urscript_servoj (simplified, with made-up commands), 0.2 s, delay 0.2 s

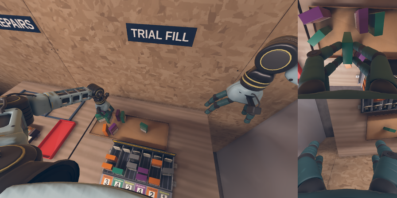R joints 99 50 -85 109 100 -99 -30, 442 -180 443, 0 0 -100, 0 100 0, 112, tips 19 -66 131, 19 66 131, -19 66 131, -19 -66 131. L joints 56 67 -84 84 -101 63 -66, 450 423 145, 0 0 -100, 10 -99 0, 17, tips 19 17 130, 19 -17 130, -19 -16 131, -19 17 130. Torso joints 938. Base. Head 17 49. Camera 130 24 786, 63 20 -75, 30 -95 0
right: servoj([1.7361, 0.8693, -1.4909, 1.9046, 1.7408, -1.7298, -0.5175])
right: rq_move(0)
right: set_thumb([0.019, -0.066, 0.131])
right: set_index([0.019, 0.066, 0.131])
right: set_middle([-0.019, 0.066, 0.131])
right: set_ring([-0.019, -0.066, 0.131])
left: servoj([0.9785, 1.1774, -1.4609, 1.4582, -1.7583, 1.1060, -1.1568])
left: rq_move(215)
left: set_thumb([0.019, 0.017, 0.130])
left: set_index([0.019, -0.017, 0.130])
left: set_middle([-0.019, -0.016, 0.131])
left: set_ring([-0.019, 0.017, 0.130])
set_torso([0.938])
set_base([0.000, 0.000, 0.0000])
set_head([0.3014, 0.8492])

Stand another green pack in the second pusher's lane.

right: servoj([1.7360, 0.8687, -1.4912, 1.9029, 1.7402, -1.7296, -0.5185])
left: servoj([1.0464, 1.3131, -1.4124, 1.7342, -1.7699, 1.2706, -0.8635])
left: rq_move(249)
left: set_thumb([0.019, 0.011, 0.129])
left: set_index([0.019, -0.008, 0.128])
left: set_middle([-0.019, -0.006, 0.127])
left: set_ring([-0.019, 0.008, 0.128])
